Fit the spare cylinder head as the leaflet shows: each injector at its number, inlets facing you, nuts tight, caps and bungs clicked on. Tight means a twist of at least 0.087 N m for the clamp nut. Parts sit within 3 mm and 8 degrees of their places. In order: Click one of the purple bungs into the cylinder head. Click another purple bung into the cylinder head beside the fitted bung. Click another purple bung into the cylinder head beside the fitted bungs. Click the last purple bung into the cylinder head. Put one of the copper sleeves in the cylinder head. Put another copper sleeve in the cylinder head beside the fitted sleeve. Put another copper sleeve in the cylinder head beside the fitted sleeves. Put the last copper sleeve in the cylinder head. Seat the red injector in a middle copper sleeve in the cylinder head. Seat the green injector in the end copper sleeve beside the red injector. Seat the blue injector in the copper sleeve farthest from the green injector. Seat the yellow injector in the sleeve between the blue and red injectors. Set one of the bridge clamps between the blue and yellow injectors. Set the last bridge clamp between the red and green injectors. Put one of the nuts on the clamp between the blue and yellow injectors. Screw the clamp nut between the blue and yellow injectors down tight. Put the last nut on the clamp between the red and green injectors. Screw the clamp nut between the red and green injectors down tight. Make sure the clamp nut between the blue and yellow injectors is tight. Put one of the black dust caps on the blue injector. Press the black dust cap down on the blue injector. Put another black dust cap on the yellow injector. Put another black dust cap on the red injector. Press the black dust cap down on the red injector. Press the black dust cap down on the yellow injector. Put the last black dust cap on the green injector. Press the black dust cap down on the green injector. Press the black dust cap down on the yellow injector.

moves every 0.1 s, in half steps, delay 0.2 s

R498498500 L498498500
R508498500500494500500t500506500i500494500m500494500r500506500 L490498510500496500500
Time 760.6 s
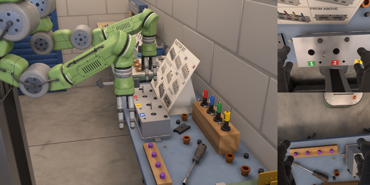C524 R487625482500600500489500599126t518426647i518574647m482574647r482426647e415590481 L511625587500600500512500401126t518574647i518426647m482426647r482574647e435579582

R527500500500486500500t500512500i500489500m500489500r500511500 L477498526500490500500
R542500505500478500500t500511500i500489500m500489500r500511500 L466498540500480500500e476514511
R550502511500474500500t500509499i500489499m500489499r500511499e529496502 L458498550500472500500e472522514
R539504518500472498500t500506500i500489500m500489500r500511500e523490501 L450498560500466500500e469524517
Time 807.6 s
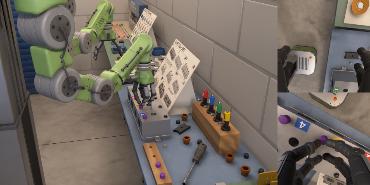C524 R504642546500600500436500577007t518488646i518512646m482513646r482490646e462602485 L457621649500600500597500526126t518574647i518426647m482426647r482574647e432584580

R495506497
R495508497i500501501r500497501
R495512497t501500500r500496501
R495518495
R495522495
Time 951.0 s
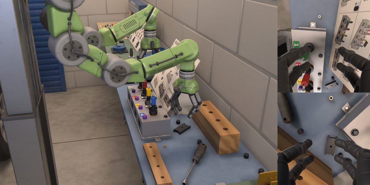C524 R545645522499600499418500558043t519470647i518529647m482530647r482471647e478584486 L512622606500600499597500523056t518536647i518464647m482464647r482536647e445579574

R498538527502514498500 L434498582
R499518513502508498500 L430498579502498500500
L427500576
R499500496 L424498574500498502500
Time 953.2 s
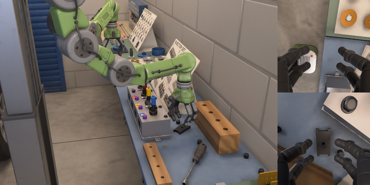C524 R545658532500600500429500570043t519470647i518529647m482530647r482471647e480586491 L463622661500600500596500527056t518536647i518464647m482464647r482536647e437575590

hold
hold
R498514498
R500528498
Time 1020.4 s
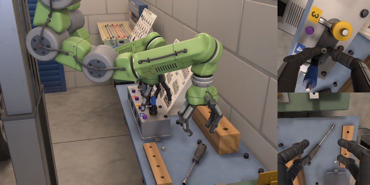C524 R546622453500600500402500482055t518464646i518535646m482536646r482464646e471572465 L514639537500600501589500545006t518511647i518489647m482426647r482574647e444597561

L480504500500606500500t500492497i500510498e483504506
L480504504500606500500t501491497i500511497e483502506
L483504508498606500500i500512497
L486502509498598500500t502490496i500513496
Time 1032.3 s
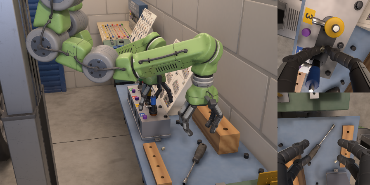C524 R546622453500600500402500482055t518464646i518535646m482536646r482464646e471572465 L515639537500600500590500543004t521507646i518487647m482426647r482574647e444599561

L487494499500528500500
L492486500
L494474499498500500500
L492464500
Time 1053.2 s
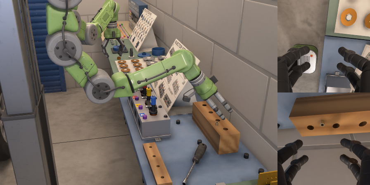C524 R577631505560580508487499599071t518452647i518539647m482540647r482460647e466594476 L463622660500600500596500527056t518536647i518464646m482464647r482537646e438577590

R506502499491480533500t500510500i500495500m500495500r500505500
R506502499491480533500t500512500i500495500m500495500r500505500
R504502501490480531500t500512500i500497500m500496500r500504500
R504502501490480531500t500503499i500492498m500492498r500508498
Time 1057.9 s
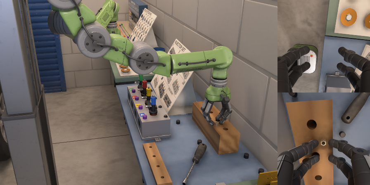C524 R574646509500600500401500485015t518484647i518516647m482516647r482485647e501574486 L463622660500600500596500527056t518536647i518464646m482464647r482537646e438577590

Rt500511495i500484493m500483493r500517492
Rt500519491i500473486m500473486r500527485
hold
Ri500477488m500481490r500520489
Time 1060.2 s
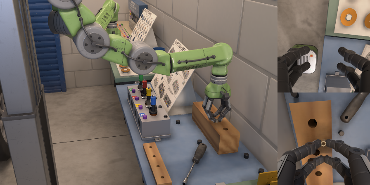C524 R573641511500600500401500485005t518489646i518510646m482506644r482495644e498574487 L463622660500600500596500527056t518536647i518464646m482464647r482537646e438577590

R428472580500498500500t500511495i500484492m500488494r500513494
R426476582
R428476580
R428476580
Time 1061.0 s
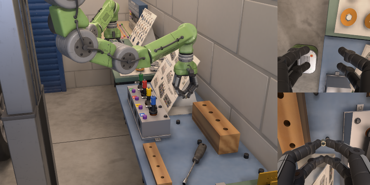C524 R545631542501600500401501484004t518489646i518510645m482506644r482495644e483577496 L463622660500600500596500527056t518536647i518464646m482464647r482537646e438577590

R428474580
R428476580
R426480580502498502500
R426486580
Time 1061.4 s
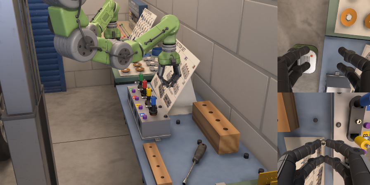C524 R530626560501600500401501484004t518489646i518510645m482506644r482495644e478575503 L463622660500600500596500527056t518536647i518464646m482464647r482537646e438577590

R426490580
R429492577
R434496570
R449500554500498500500
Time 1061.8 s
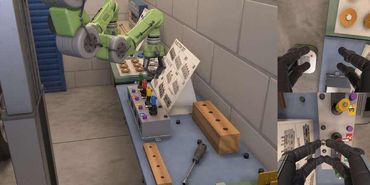C524 R514623578500600500401500483004t518489646i518510645m482506644r482495644e474573513 L463622660500600500596500527056t518536647i518464646m482464647r482537646e438577590

R463498537
R480498519
hold
hold
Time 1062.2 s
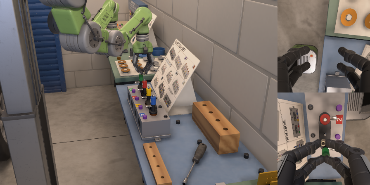C524 R503623590500600499402500482004t518489646i518510645m482506644r482495644e471570521 L463622661500600500596500527056t518536647i518464646m482464647r482537646e438577590

hold
R499498496
hold
Rt500512495m500511502r500490501
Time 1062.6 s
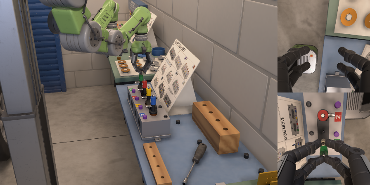C524 R502623591500600500402500482004t518489646i518510645m482506644r482495644e471570521 L463622660500600500596500527056t518536647i518464646m482464647r482537646e438577590

Rm500513503r500487503
Rm500517505r500483505
Rm500517504r500483504
Rm500518503r500482503
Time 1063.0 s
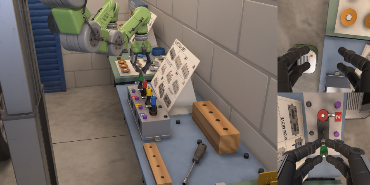C524 R503623591500600500402500482004t518489646i518510645m482514646r482487646e471570521 L463622660500600500596500527056t518536647i518464646m482464647r482537646e438577590

Rm500518502r500482502
Rm500518501r500482501
Rm500518500r500482500
Rm500518499r500482499
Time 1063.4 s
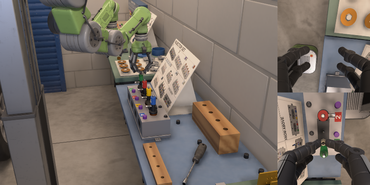C524 R503623591500600500402500482004t518489646i518510645m482538651r482463650e471570521 L463622660500600500596500527056t518536647i518464646m482464647r482537646e438577590

hold
hold
hold
Rm500511497r500490497
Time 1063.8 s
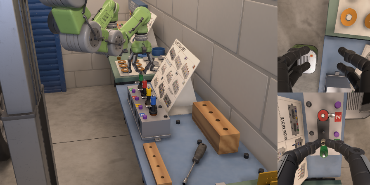C524 R503623591500600500402500482004t518489646i518510645m482554650r482447650e471570521 L463622660500600500596500527056t518536647i518464646m482464647r482537646e438577590

Rm500511498r500489498
Rr500491499
Rm500505500r500495500
Rm500505500r500495500
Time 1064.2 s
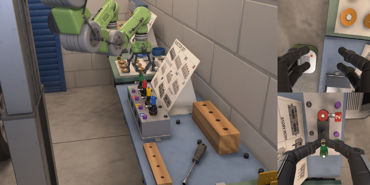C524 R503623591500600500402500482004t518489646i518510645m482564648r482437648e471570521 L463622660500600500596500527056t518536647i518464646m482464647r482537646e438577590

Rm500505500r500495500
Rm500506499r500495499
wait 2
R498512498
R498528498
R499538496
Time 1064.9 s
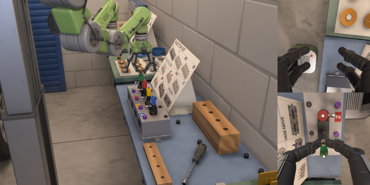C524 R503623591500600500402500482004t518489646i518510645m482573647r482429647e471570521 L463622660500600500596500527056t518536647i518464646m482464647r482537646e438577590

R499540496
R497536497
R498528498
R498516498
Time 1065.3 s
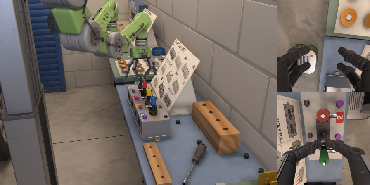C524 R503630591500600500402500482004t518489646i518510645m482573647r482429647e471572521 L463622660500600500596500527056t518536647i518464646m482464647r482537646e438577590

R499506496502500500500
hold
hold
hold
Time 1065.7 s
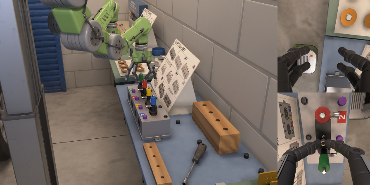C524 R503634591500600500402500482004t518489646i518510645m482573647r482429647e470574520 L463622660500600500596500527056t518536647i518464646m482464647r482537646e438577590

hold
R498502498
R497506497
R499508494
R499510494
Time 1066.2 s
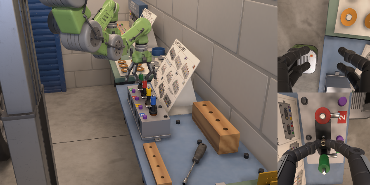C524 R503635591500600501402500482004t518489646i518510645m482573647r482429647e470574520 L463622660500600500596500527056t518536647i518464646m482464647r482537646e438577590

R497508497
R498508498
R500508498500500500500
R500506498
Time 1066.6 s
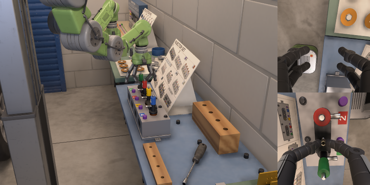C524 R502637591500600500402500482004t518489646i518510645m482573647r482429647e470575520 L463622660500600500596500527056t518536647i518464646m482464647r482537646e438577590

R499508496
R497508495
R497506497
R498504498500504500500
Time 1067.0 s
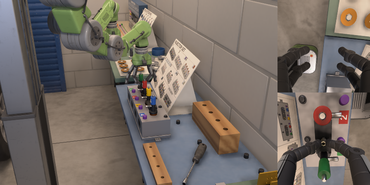C524 R503638591500600500402500482005t518490646i518510645m482573647r482429647e470575520 L463622660500600500596500527056t518536647i518464646m482464647r482537646e438577590

R502504498500522500500
R503504497500542500500
R507502496500558500500
R509502496500566502500
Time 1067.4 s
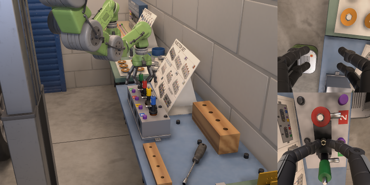C524 R503639591500600500401500489004t518490646i518510645m482573647r482429647e471575520 L463622660500600500596500527056t518536647i518464646m482464647r482537646e438577590

R509504494500570502500
R507502492500572500500
R507502492500570500500
R505502493502564500500
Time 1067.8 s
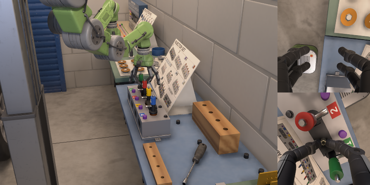C524 R505639590500600500408500540004t518490646i518510645m482573647r482429647e472575521 L463622660500600500596500527056t518536647i518464646m482464647r482537646e438577590

R501502494502540500500
R497502497500516500500
hold
hold
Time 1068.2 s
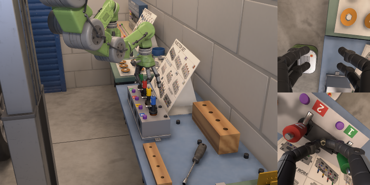C524 R507639589500600501428500569004t518489646i518510645m482573647r482429647e472576520 L463622660500600500596500527056t518536647i518464646m482464647r482537646e438577590

Rt500495500i500504500r500497500
Rt500487500i500507499
Rt500486499
Rt500487499i500508499
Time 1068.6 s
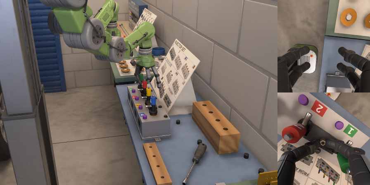C524 R507639590500600500429500570011t518485646i518512644m482573647r482426647e472576520 L463622660500600500596500527056t518536647i518464646m482464647r482537646e438577590

Rt500499501i500507502
R499498496t500505501i500504502
Ri500501502
Ri500499501
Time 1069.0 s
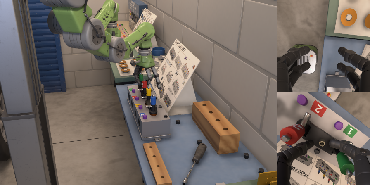C524 R506639590500600500429500570028t518475646i518520645m482573647r482426647e472576520 L463622660500600500596500527056t518536647i518464646m482464647r482537646e437577590

Ri500499501
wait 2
R496488499500480500500
R492478502500456500500
R488476503500426500500
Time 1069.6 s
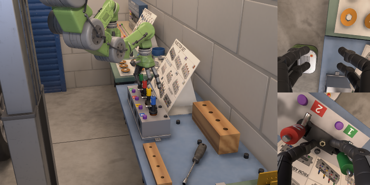C524 R507639590500600500428500569023t518480646i518520647m482573647r482426647e472576520 L463622660500600500596500527056t518536647i518464646m482464647r482537646e438577590

R484482502500402500500
R482490500500392500500
R481496498500390500500
R482500494500388500500e493490495 Le500502502
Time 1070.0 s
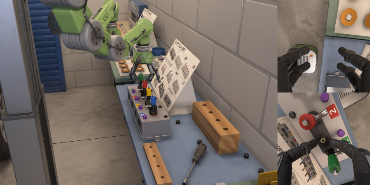C524 R504635590500600500402500517023t518480646i518520647m482573647r482426647e471574520 L463622660500600500596500527056t518536647i518464646m482464647r482537646e438577590

R484500491500388500500
R485498489502388500500
R487500487500396500500
R492498490500434500500
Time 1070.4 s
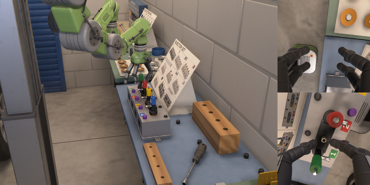C524 R501635590500600500420500440023t518480646i518520647m482573647r482426647e470573519 L463622660500600500596500527056t518536647i518464646m482464647r482537646e438577590

R495498495500474500500
hold
hold
Rt501508500i500491500
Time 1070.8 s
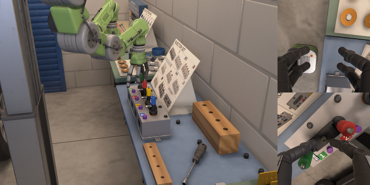C524 R499635588500600500451500413023t518480646i518519647m482573647r482426647e468573518 L463622660500600500596500527056t518536647i518464646m482464647r482537646e438577590

Rt501510500
Ri500491500
hold
Ri500498500
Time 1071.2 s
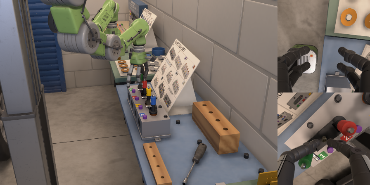C524 R499635589500600500451500413009t519488646i518513647m482573647r482426647e468573518 L463622660500600500596500527056t518536647i518464646m482464647r482537646e438577590

hold
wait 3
R499514494500492500500
R499526494500490500500
R500522500500528500500
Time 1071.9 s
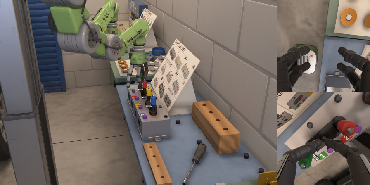C524 R499635589500600500451500413004t519490646i518510647m482573647r482426647e468573518 L463622660500600500596500527056t518536647i518464646m482464647r482537646e438577590

R505518505500574500500
R510508508500600500500t499503500i500497501
R514500507502606500500t499506500i500495500
R513500503502604500500t499508499i500492499
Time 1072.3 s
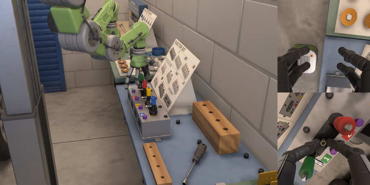C524 R500639589500600500427500432008t519488647i518512647m482573647r482426647e469574519 L463622660500600500596500527056t518536647i518464646m482464647r482537646e438578590

R512498499500604500500t499508498i500489496
R511500495500604500500t500508496i500489495
R513500495500604500500t501509495i500491496
R513498493500604500500
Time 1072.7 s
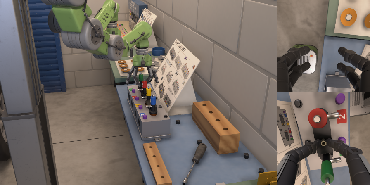C524 R504639590500600500401500512005t517490648i518511648m482573647r482426647e471574520 L463622660500600500596500527056t518536647i518464646m482464647r482537646e438578590

R510496490502596500500
R503482493502558500500t502501499i500497497
R495470497500508500500
R491472504500448500500t502502498
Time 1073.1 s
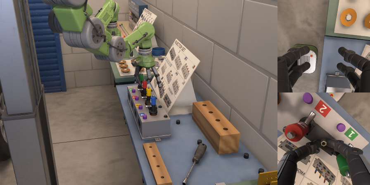C524 R507639589500600500426500567005t518490647i518511648m482573647r482426647e472575520 L463622661500600500596500527056t518536647i518464646m482464647r482537646e438578590

R485488505500402500500t501503499i500498498
R480498504500382500500t499500501i500500501
R480498500500380500500t499499501i500501501
R483498496500378500500
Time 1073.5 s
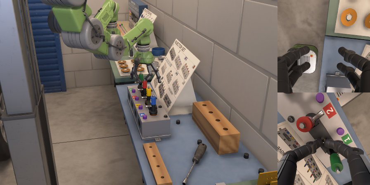C524 R504635590500600500404500528000t520492646i518508645m482573647r482426647e472574520 L463622660500600500596500527056t518536647i518464646m482464647r482537646e438577590

R481500490500378500500i500501501
R483498487502378500500
R484500485500386500500
R489514488500418500500
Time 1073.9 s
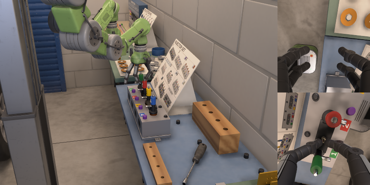C524 R501635590500600500418500442003t519490647i518510646m482573647r482426647e470574519 L463622660500600500596500527056t518536647i518464646m482464647r482537646e438577590

R494528493500462500500
R502522502500524500500
R508512507500576500500t499501500i500497499
R510502508500602500500t499504499i500494498
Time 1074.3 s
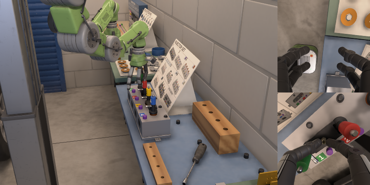C524 R499639588500600500447500415008t519488647i518512647m482573647r482426647e469574518 L463622660500600500596500527056t518536647i518464646m482464647r482537646e438577590

R511498506500606500500t499505499i500492497
R513498503502604500500t500507498i500489496
R515498501502604500500t500508497i500488495
R514498497500604500500t501509496i500486494
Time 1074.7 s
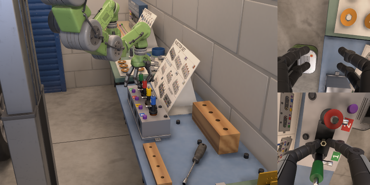C524 R502639590500600500403500474007t518489647i518512647m482573647r482426647e470574520 L463622660500600500596500527056t518536647i518464646m482464647r482537646e438578590

R513500495500604500500
R512500491500604500500
R510496490500596500500t500502499i500498500
R505482493500558500500
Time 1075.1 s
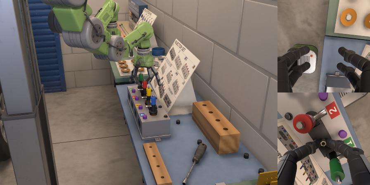C524 R505639590500600500408500540005t518489647i518511647m482573647r482426647e472575520 L463622660500600500596500527056t518536647i518464646m482464647r482537646e438577590

R497470497500508500500t500504498i500496499
R490474502502448500500t501506498i500494498
R485490505500402500500t501505498
R480498504500382500500t500500501i500500499
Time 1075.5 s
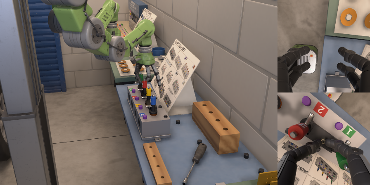C524 R506635590500600500423500564002t518491646i518509647m482573647r482426647e472575520 L463622660500600500596500527056t518536647i518464646m482464647r482537646e438577590

R480498502500378500500t500498501i500502500
R481500496500378500500
R484498491500380500500
R482498485500378500500t500499500
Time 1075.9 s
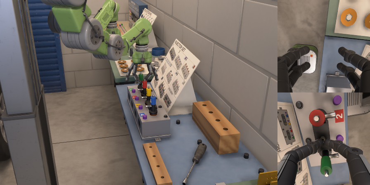C524 R502635591500600500401500483001t519492646i518508646m482573647r482426647e471574520 L463622660500600500596500527056t518536647i518464646m482464647r482537646e438577590

R484500485502384500500
R489514488502418500500
R496526493500464500500
R502522500500526500500
